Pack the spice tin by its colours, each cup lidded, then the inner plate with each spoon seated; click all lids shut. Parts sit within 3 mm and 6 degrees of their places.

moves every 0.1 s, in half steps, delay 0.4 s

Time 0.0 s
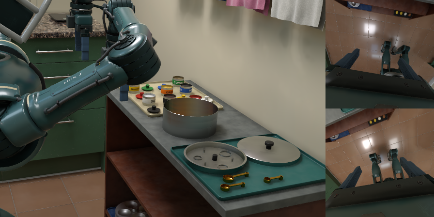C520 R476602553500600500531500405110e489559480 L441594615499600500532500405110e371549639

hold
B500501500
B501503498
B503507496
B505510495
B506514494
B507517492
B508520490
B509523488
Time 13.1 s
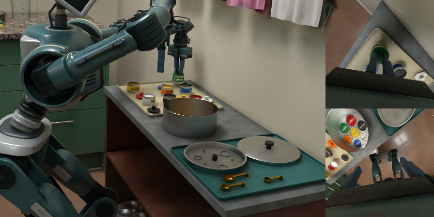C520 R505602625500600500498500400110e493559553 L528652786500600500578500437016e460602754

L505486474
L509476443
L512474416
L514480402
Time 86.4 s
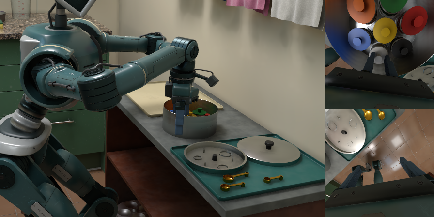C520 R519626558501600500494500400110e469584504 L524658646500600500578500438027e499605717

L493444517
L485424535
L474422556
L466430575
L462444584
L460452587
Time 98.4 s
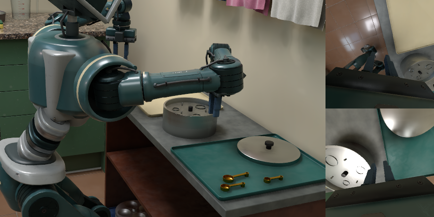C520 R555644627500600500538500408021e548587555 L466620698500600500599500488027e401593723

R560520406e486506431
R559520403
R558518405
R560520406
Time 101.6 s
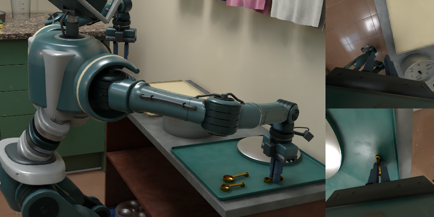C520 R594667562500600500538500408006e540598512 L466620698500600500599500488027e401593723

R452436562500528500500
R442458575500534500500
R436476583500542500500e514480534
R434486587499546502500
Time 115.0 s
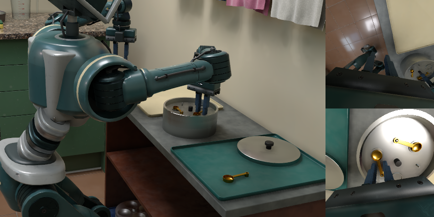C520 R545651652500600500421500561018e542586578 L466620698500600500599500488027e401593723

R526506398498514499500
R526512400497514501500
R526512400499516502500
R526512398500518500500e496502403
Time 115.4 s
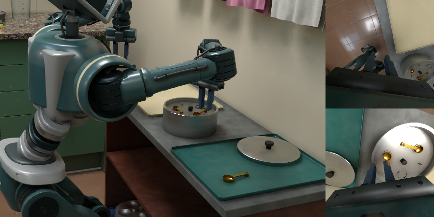C520 R548643641500600501423500563021e545582566 L466620698500600500599500488027e401593723

R526512398500518500500
R526512400500518500500
R526512400497518501500
R526512400497516501500
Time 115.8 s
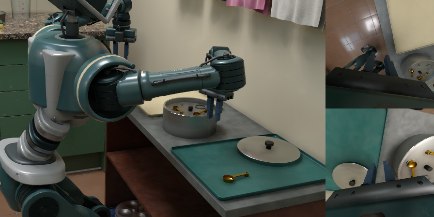C520 R553644619500600500430500571021e548583545 L466620698500600500599500488027e401593723

R526510400500516500500
R528510399500516500500
R527514401498514499500
R525526406498510499500e460516435
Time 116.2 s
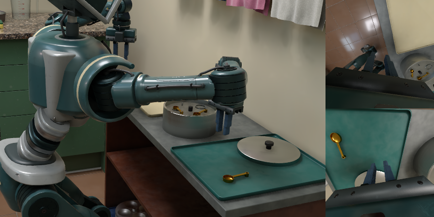C520 R558647597500600500440500580021e544585524 L466620698500600500599500488027e401593723

R520538417498506499500
R515544445500504500500
R507546473
R501528492
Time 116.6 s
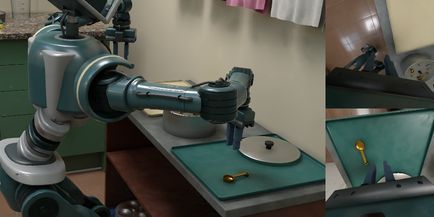C520 R563650576500600501450500586021e536590506 L466620698500600500599500488027e401593723

hold
R500500500
hold
hold
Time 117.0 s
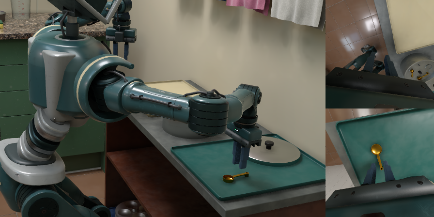C520 R566659563500600500453500588021e531593498 L466620698500600500599500488027e401593723

hold
R499516502500498500500
R499530502
R498534499
R500530500
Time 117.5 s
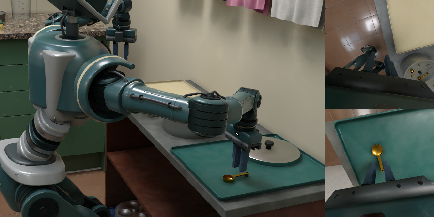C520 R566660563500600500453500588021e531594498 L466620698500600500599500488027e401593723

R500518500
hold
hold
R500500500500500500478
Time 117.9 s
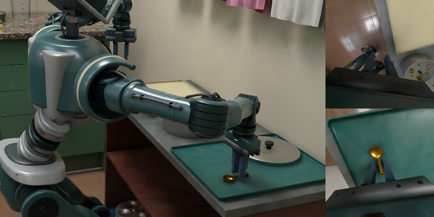C520 R566665563500600500452500588021e531595499 L466620698500600500599500488027e401593723

hold
hold
hold
hold
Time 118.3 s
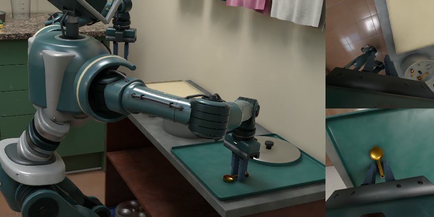C520 R566667563500600500452500588020e532595499 L466620698500600500599500488027e401593723

hold
R499468502
R498436506500496500500
R494414524500484500500
R487412545500468500500
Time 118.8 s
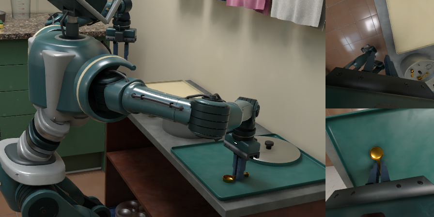C520 R566667563500600500452500588006e532595499 L466620698500600500599500488027e401593723

R481428570500452500500e530462548
R475452587499440502500
R472474595499434502500
R473490593500432500500
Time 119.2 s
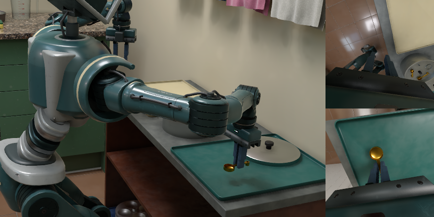C520 R565656565500600500448500585006e531593499 L466620698500600500599500488027e401593723

R473496588500432500500
R474496585502432501500
R476498581502432501500
R479498580500432500500e518490575
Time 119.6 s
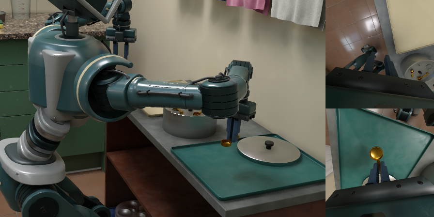C520 R561644582500600500418500557006e539586511 L466620698500600500599500488027e401593723

R478496577500432500500e513490575
R478496577500432500500e510494574
R478498577502432501500e507500575
R477498579502432501500e503498575
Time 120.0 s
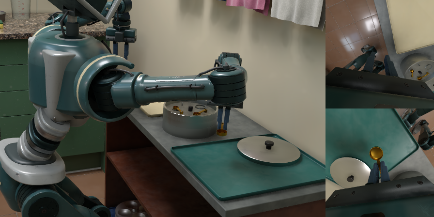C520 R556643601500600500400500509006e545584527 L466620698500600500599500488027e401593723

R476496581502432501500
R476496586501432498500
R475496589501432498500
R473496593500432500500
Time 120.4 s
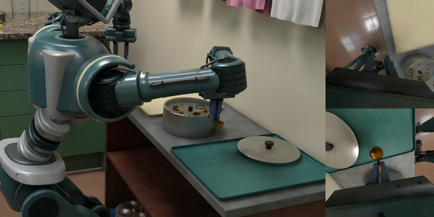C520 R551643618500600499408499460006e548583544 L466620698500600500599500488027e401593723

R471498598500434500500
R471498603502438501500
R470498605502452501500
R473502599501466498500
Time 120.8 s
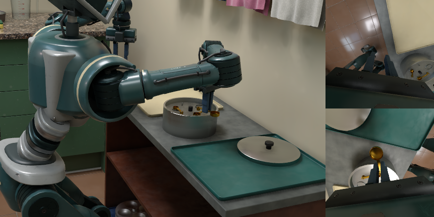C520 R547642636500600500439500421006e547583562 L466620698500600500599500488027e401593723

R477508579501482498500
R484514556
R494512528
hold
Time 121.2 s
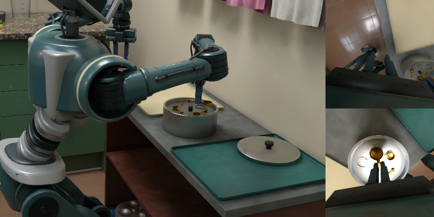C520 R541641658499600499479499402006e540586584 L466620698500600500599500488027e401593723

R500500500
hold
R500502500
R502514501
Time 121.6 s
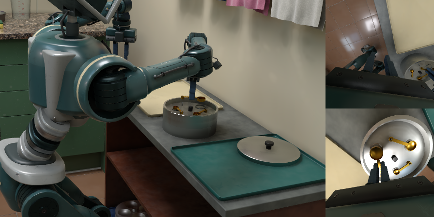C520 R537643670500600499487499401006e532588597 L466620698500600500599500488027e401593723

R502528501
R499532502
R498528499
R500516500
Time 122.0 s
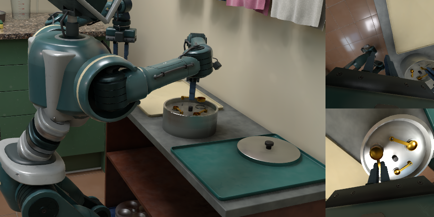C520 R537644671500600500486500401006e532588596 L466620698500600500599500488027e401593723

hold
hold
hold
R500502500500500500512
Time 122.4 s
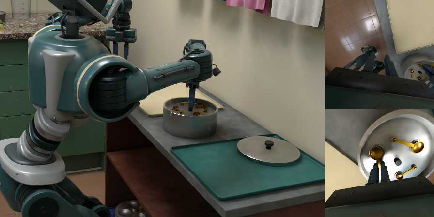C520 R537650671500600500487500401006e532591597 L466620698500600500599500488027e401593723

hold
hold
hold
hold
hold
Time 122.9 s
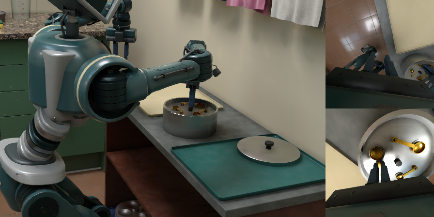C520 R537650671500600500486500401011e532592597 L466620698500600500599500488027e401593723

R511474490
R525452478500500500525
R547454457
R568472438500498500500
R580490430
R581500428
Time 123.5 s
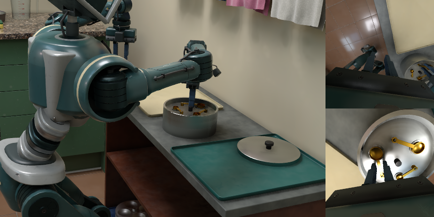C520 R538649670500600500486500401018e532591596 L466620698500600500599500488027e401593723

R580506426
R582508426
R581508428500498500500e521502441
R581508428e518502449
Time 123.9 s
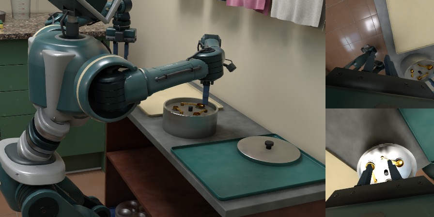C520 R549642660500600500487500401043e539587585 L466620698500600500599500488027e401593723

R581508428e513500454
R582510426e512508457
R581508428e509510463
R579512427498498499500
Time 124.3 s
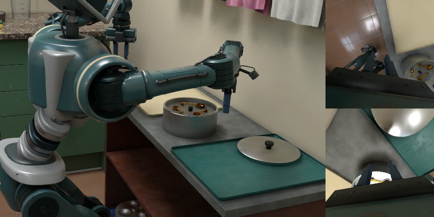C520 R566643644500600500488500401043e545588571 L466620698500600500599500488027e401593723

R576524430
R569536436
R549544456
R525542478500500500500
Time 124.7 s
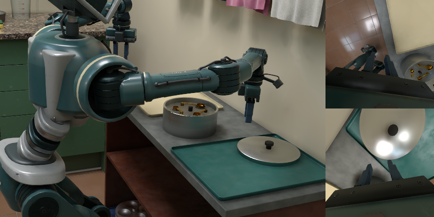C520 R585645626500600500488500401043e548590562 L466620698500600500599500488027e401593723

R509526493
R503510497
hold
hold
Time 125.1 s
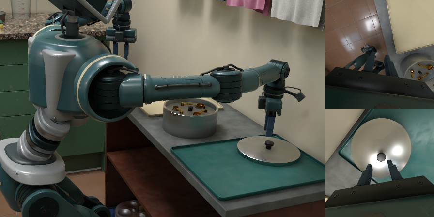C520 R599652613500600500489500401043e549594558 L466620698500600500599500488027e401593723

R500516500
R500534500
R500540500
R500532500
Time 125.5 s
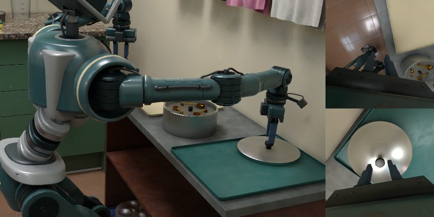C520 R600656612500600500489500401043e549596558 L466620698500600500599500488027e401593723

R500518500
hold
hold
R500500500500500500460
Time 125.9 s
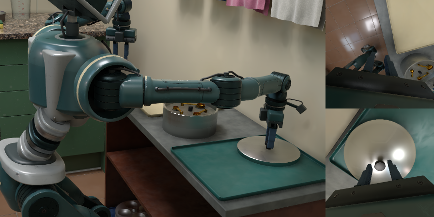C520 R600661612500600500489500401043e549599558 L466620698500600500599500488027e401593723

R500500500500500500460
R500500500500500500460
hold
hold
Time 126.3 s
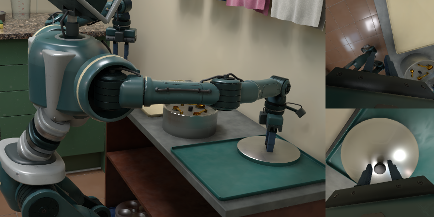C520 R600664612500600500489500401043e549600559 L466620698500600500599500488027e401593723

hold
hold
hold
R497468501
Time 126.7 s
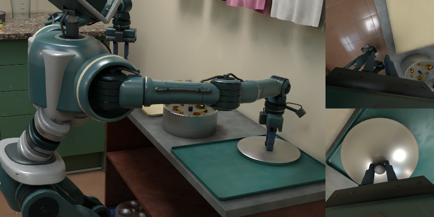C520 R600664612500600500489500401029e549600559 L466620698500600500599500488027e401593723

R494436504
R484410513
R468406523
R447418538
R428440552
R416466560
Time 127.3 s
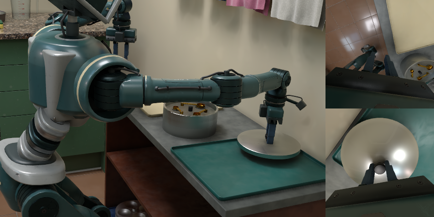C520 R600657612500600500489500401028e549597558 L466620698500600500599500488027e401593723

R410482562e494480519
R408490563e493480527
R410490563e491486535
R409490565
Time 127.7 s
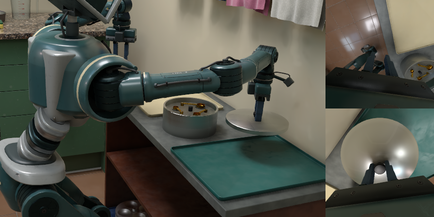C520 R587640622500600500489500401028e548588558 L466620698500600500599500488027e401593723

R409492565
R410492563
R410492563
R410496563
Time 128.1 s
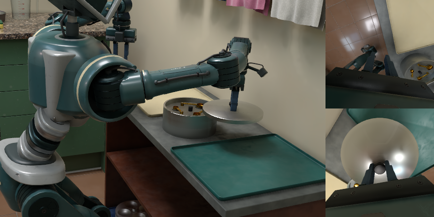C520 R568638635500600500489500401028e547585563 L466620698500600500599500488027e401593723

R416502560
R435512546
R456520531
R478514515
